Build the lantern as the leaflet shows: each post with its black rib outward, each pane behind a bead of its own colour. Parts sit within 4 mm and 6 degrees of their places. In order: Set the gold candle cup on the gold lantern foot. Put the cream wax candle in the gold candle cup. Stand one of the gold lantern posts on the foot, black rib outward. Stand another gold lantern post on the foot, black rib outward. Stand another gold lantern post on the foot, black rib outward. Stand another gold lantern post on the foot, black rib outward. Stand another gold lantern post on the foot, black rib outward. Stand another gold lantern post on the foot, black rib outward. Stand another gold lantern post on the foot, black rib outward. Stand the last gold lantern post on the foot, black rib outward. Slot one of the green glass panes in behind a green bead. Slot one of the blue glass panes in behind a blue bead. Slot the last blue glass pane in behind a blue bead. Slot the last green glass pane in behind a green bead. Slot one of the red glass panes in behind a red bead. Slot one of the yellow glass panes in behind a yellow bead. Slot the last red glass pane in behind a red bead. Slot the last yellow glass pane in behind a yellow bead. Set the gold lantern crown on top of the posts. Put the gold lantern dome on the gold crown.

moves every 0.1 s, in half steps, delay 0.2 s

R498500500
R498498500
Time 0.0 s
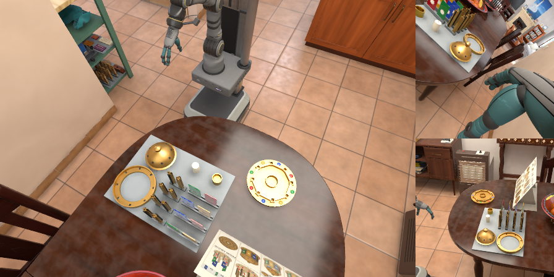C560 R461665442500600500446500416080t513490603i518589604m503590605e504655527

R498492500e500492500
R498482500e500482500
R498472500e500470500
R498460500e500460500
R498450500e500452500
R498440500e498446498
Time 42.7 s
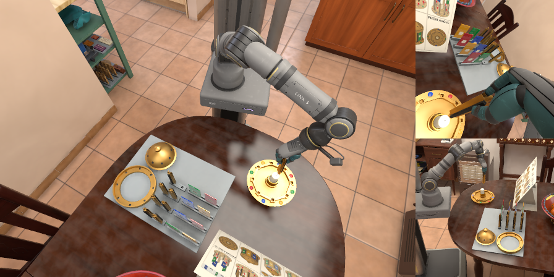C560 R560668320507600501400507499003t513527604i513549606m505537555e523602375

R591596507
R560602505
R534592502
R514576501
R504550500500500500500
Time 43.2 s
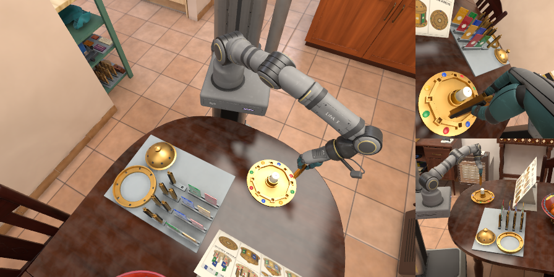C560 R579684321500600501401500512003t513527604i513549606m505537555e548621372

hold
hold
hold
hold
hold
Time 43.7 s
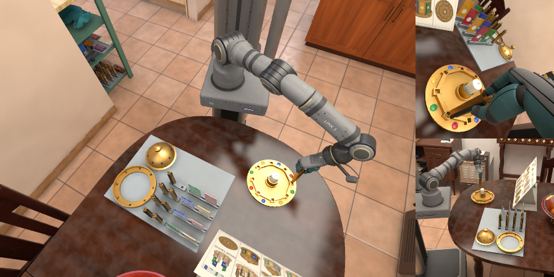C560 R580692321500600501401500512003t513527604i513549606m505537555e551627372

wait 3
R496498502
hold
hold
R498498500
hold
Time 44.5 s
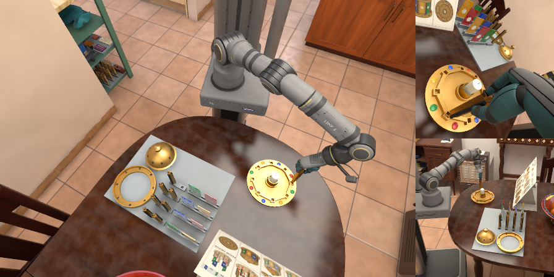C560 R580692321500600501401500512003t513527604i513549606m505537555e550626372

hold
R498500498
R496500496
R496502494
R496504494
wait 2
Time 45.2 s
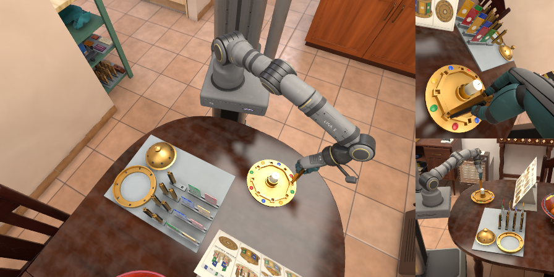C560 R580693320500600501401500512003t513527604i513549606m505537555e551627372

hold
hold
R496502500
R496508500
R496512500
R498516500
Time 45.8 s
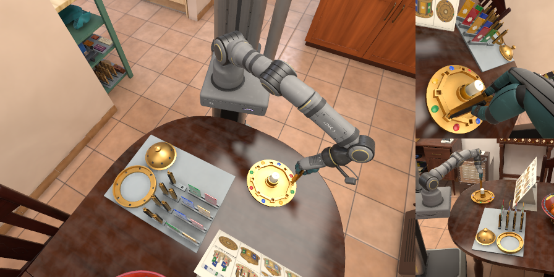C560 R580694320500600501401500511003t513527604i513549606m505537555e551628372

R500518502498496500500
R502518504498492500500
R502512504500490500500
R500506502
hold
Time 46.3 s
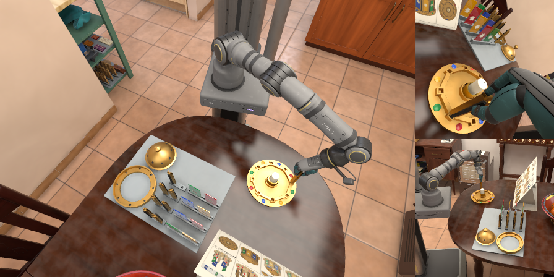C560 R580697320500600500400500509003t513527604i513549606m505537555e551628372

hold
hold
Rt500504499i501496499
Rt500499500i500499500
Ri500501500
Rt500498500i500502500
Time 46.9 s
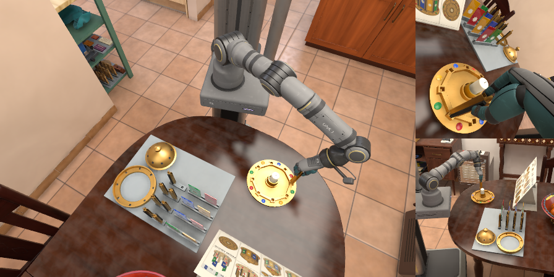C560 R580697320500600501400500507004t513527604i513549606m505537555e551628372

Rt500498500
Rt500497500i499503500
Rt500495500i499507500m500500502
Rt500497500
Rm500498504
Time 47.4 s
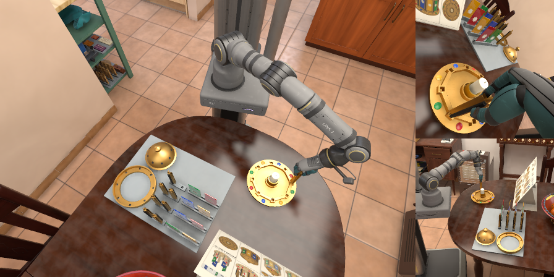C560 R580697320500600501400500507010t513523604i513553606m505537555e551628372

Rm500498504
hold
Rm500500502
R498488500
R498466500m500501501
R498434500m500501501
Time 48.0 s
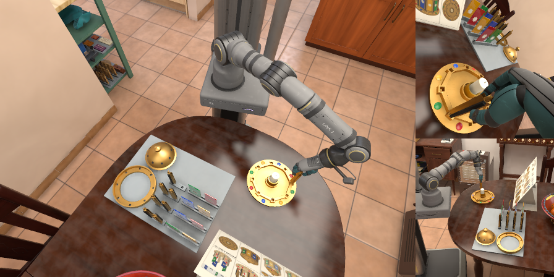C560 R580697320500600501400500507013t513521604i512558606m505535560e551628372

R498402502m500501501
R486382503m500501501
R468370502500496498500m500501501e461422512
R436384502500488496500e431402514
R400412500500478494500e399386522
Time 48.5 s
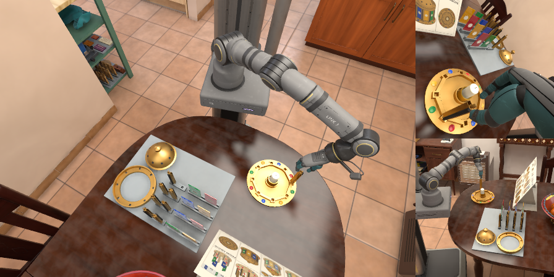C560 R580683321500600500400500507013t513521604i512558606m505536561e548619374

R372448501500468492500e382382537
R354478502499462490500e379390551
R346498505501456490500e385404563
R342508505504454492500
R342512505504454494500
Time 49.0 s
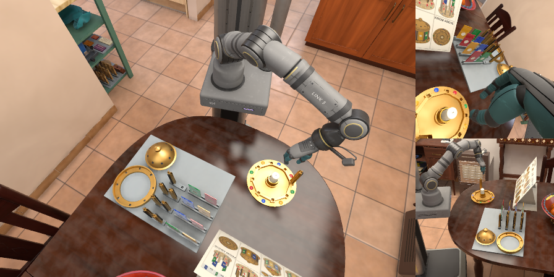C560 R560669320505600500401505490014t513521604i512558606m505537562e527597380

R344514505504454494500
R344514505502454496500
R344514503502454498500
R344512503500454500500
R346512503498454502500
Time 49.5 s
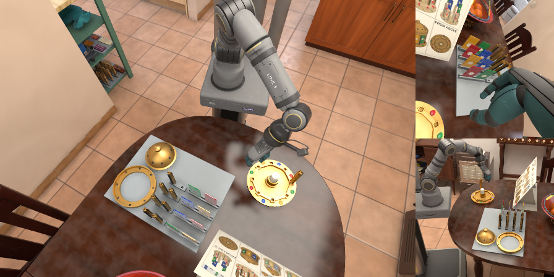C560 R530672321509600504409510460014t513521604i512558606m505537562e513586395

R346512503496454502500
R346512503496454504500
R346512503494454506500
R346512503492452506500e457500526
R346512505490454507500e449504519
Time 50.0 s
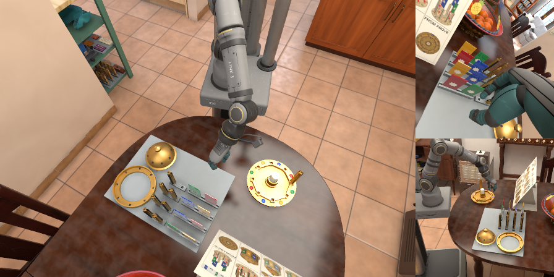C560 R500674322507600505426508434014t513521604i512558606m505537562e508582405

R346512505490458507500e435512516
R354520504490464507500
R366532502492474506500
R394544502
R428554500
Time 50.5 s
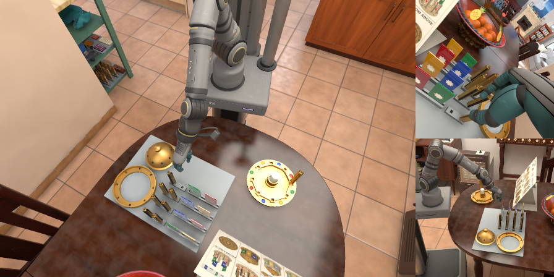C560 R471677322502600501447502415014t513521604i512558606m505537562e496585407

R460548502
R484532501500498500500
hold
R498504500
hold
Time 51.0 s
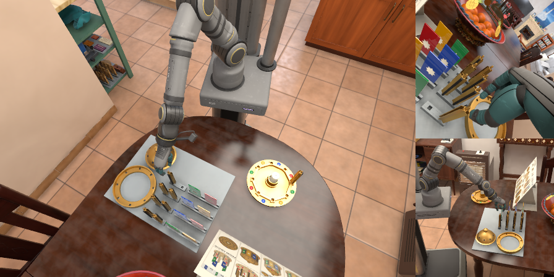C560 R460686322500600500451500413014t513521604i512558606m505537562e490589404

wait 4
R500500498
hold
hold
hold
R500500500
Re488502507
Re473508516
R500502500e457516524
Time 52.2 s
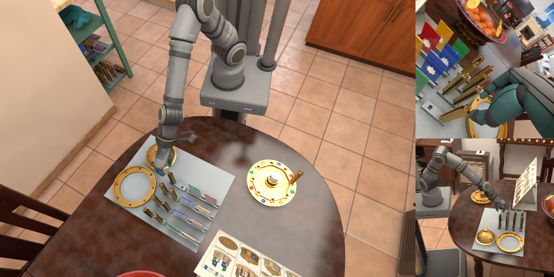C560 R460686322500600500452500412014t513521604i512558606m505537562e490589403

Re444522533
Re434530538
Re426540544
Re421552549
Re417566551
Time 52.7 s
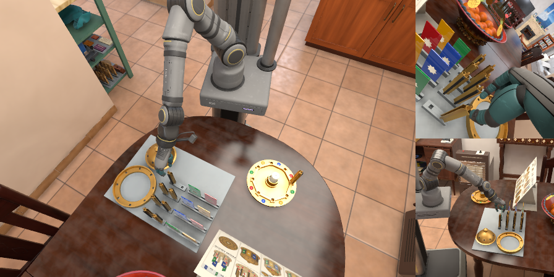C560 R460687322500600500452501412014t513521604i512558606m505537562e479593409

Re415580551
Re415596549
Re418610545
Re426622540
R498496500e444610531
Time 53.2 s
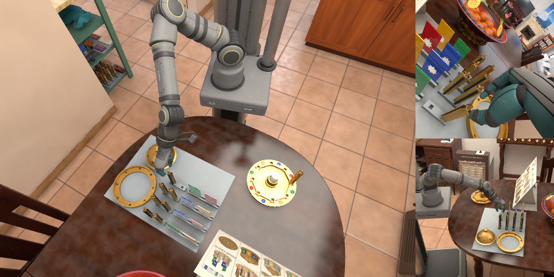C560 R460686322500600500452500412014t513521604i512558606m505537562e463609418

Re467576518
hold
hold
hold
hold
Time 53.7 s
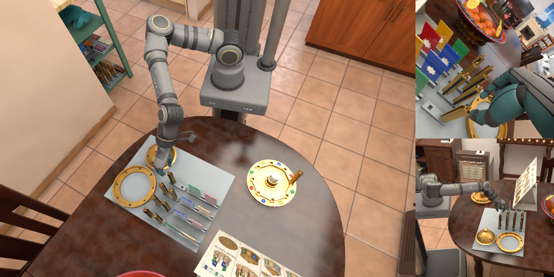C560 R459686322500600500451500413014t513521604i512558606m505537562e456623422

R500512498
R502526496
R502546496
R502562498500502500500
R500564498
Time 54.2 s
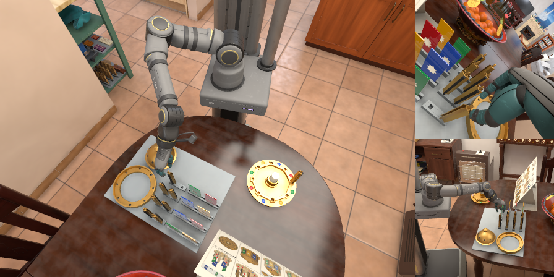C560 R460688322500600500452500412014t513521604i512558606m505537562e456623422

R500558498
R500540498
Re496516498
R500508500
hold
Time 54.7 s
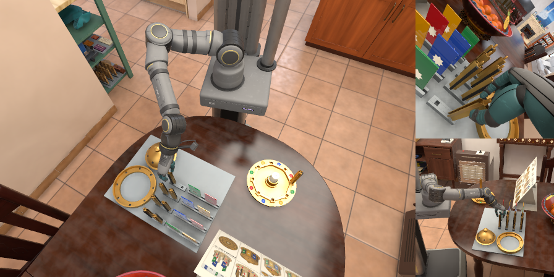C560 R460699322500600500451500413014t513521604i512558606m505537562e455628419

hold
hold
Rt500505500i501492499
hold
Rt500505500
Rt500504500i500495500
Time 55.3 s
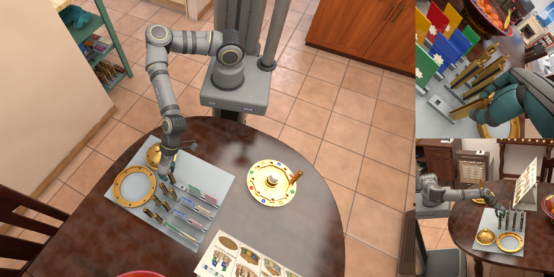C560 R460699322500600500451500413008t513524604i513552605m505537562e455629419

Rt500504500
Rt500501500i500499500
Rt501505498i501496498m500500499
Rt501506498i501494498m500500497
R500492500t500508498i501493498
R500480500m500500497
R500460500m500500497
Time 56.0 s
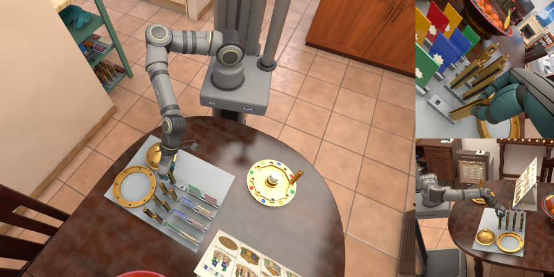C560 R460699322500600500451500413003t513527604i513549605m505537560e455629419

R500440500
R500416500m500500497e509464516
R500392500e513456517
R508374498500498500500e515454517
R520364497500494500500t501507498m500500498e517452513
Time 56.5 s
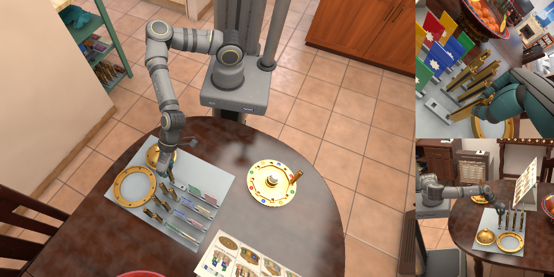C560 R460690322500600500451500413003t512528604i513549605m506537556e456623422

R548380493500486500500e516458505
R586412489500474500500e514468491
R615454485500466500500e511482477
R635490482500458500500e506494466
R643514482500454500500e503506456
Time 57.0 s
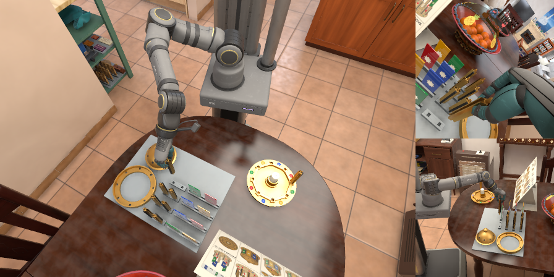C560 R467667321500600499458499409003t512528604i513549605m506537554e459615422

R645526482500452500500e505510448
R645530482500450500500e507512440
R645532482500450500500e510512433
R645532482500450500500e514514427
R643532482500452500500e520516423
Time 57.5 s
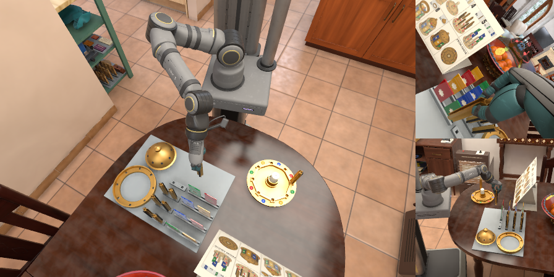C560 R495670317499600500487499401003t513528604i513549605m506537554e460617412

R643532482500452498500e525520418
R643532482500452498500e531522414
R645532482500452498500e537524412
R645532484500452500500e545526409
R643532484500452500500
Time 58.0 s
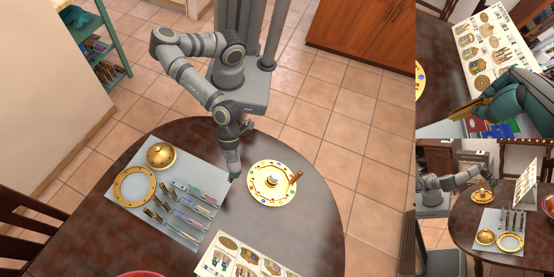C560 R523677314500600500520500402003t513528604i513549605m506537554e465620396

R643532484500450500500
R643532482500452498500e567536414
R645532482500456498500e575536418
R639532482500464498500e582536423
R629530485500474500500e586532431
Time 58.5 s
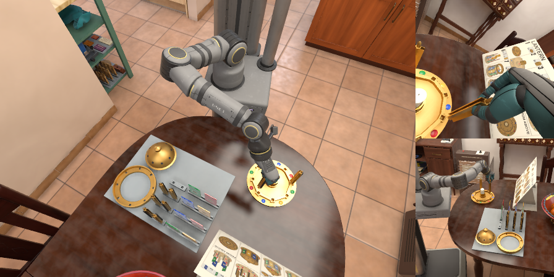C560 R551683310499600500550500413003t513528604i513549605m506537554e476626379

R603534488
R570540492
R536540496498498498500
hold
hold
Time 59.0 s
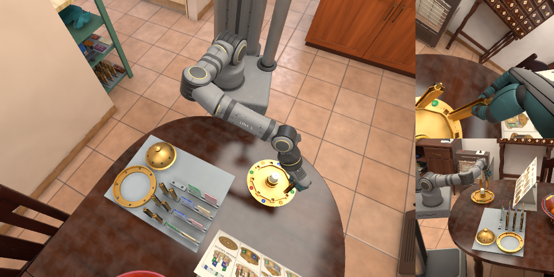C560 R572690307499600501562501421003t513528604i513549605m506537554e490631369

hold
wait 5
R498498502
hold
hold
hold
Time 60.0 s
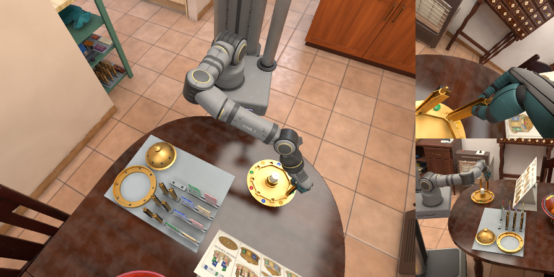C560 R573693307500600500562500422003t513528604i513549605m506537554e490632368

R500500498
R500502498
R502504496
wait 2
R500500498
hold
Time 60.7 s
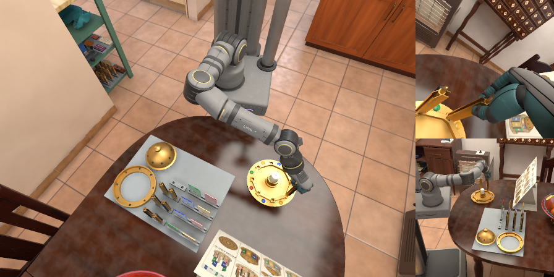C560 R574693307500600500562500422003t513528604i513549605m506537554e490632368

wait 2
R500504502
R500508502
R500514502
R498516500
R496518500500502500500
R494518502500504500500
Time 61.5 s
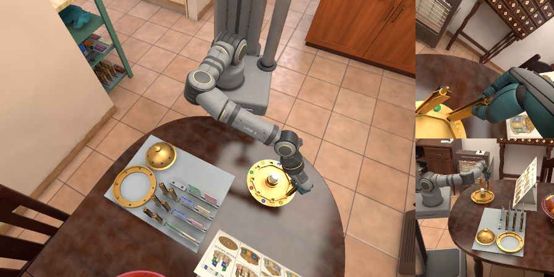C560 R574695307500600500562500422003t513528604i513549605m506537554e491633368

hold
R496506502
R498502500500502500500
R498500500
hold
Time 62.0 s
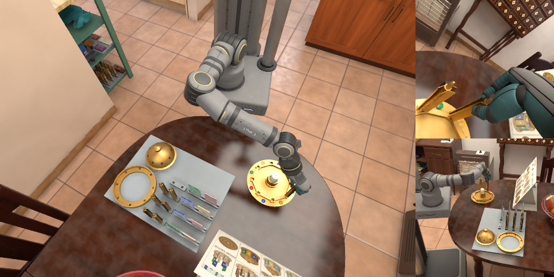C560 R573698307500600500561500421003t513528604i513549605m506537554e491633368

hold
Rt501504499i501494498
Rt500501500i500498500
Rt500499500i500501500
Rt500499500i500502500
Rt500498500i500502500
Rt500498500i500503500
Rt500495500i499506500m500500501
Rm500500502
Rm500499506
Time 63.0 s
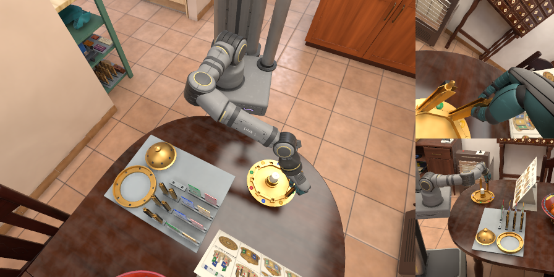C560 R573698307500600500560500420007t512525605i513552606m506537554e491633368

Ri500502500
Rm500500503
Rm500501503
R498494500m500500502
R498476500
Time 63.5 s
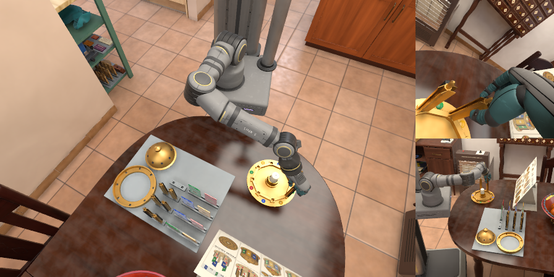C560 R573698307500600500560500420013t512521605i513558606m506536560e491633368

R498452500m500500501e496486504
R498420500
R494396500500502500500
R472388500500506500500
R444394499500514500500e466454532
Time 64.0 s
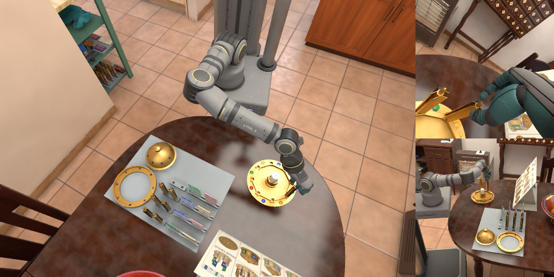C560 R573688307500600500560500420013t512521605i513558606m506536562e490630369

R406426499500526500500e444462545
R376458501500536500500e431472556
R358486500502544500500e428476564
R350498501502548500500e432478568
R350504501502550500500e438482568
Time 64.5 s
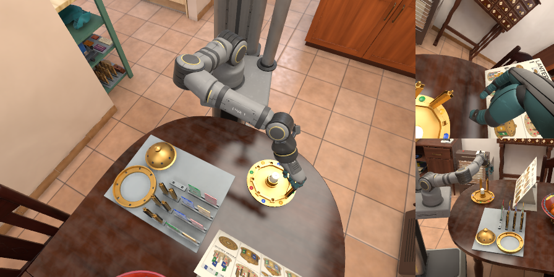C560 R556675307500600499546499411013t512521605i513558606m506536562e480622377

R348504501500552502500e444484567
R348506501500552502500
R348506499500552502500
R348506499500550500500e463490560
R348506499500550500500e467494558
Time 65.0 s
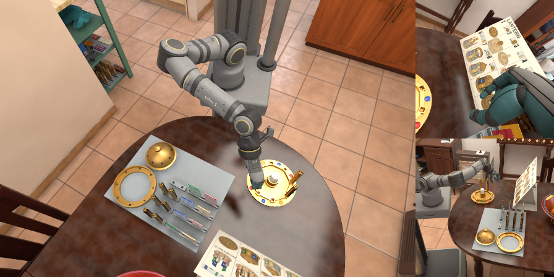C560 R527675307500600500514500401013t512521605i513558606m506536562e469619391

R348506501500550500500e471496554
R348504501500552502500e477496547
R350504501500552502500e480496543
R350504499500552502500e484500535
R350506499500548500500
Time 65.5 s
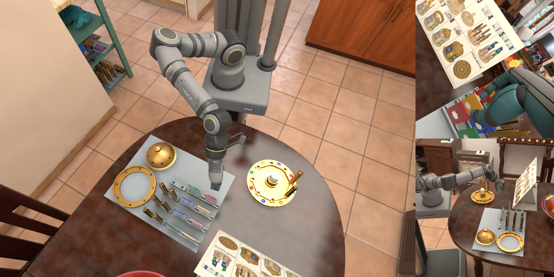C560 R498677307500600500480500402013t512521605i513558606m506536562e463618401

R352508498500544500500
R360516500500534500500
R378528501500524502500e487520515
R412540501e486528509
R444548501
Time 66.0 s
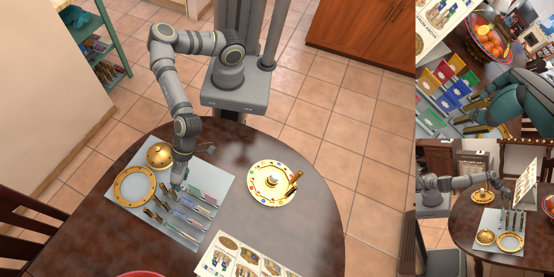C560 R470679307500600500454500411013t512521605i513558606m506536562e461619406

R472538500500502500500
hold
hold
hold
hold
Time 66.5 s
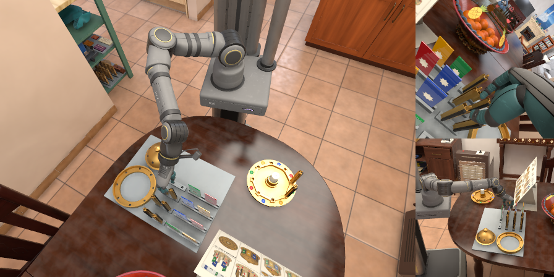C560 R463685307500600500452500412013t512521605i513558606m506536562e459623407

hold
hold
hold
R502500500
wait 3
R498512500
R498526500
R498548500
R498564500
R500568500e493532490
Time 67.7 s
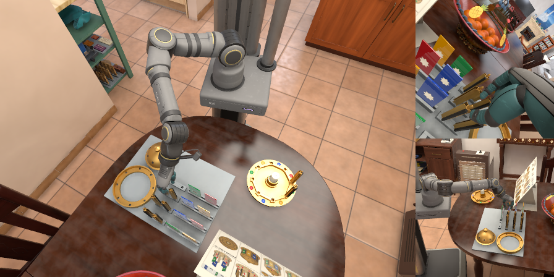C560 R463688307500600500452500412013t512521605i513558606m506536562e459624406

R500560500e495530488
R500540500e496526492
R500522500e498512498
hold
hold
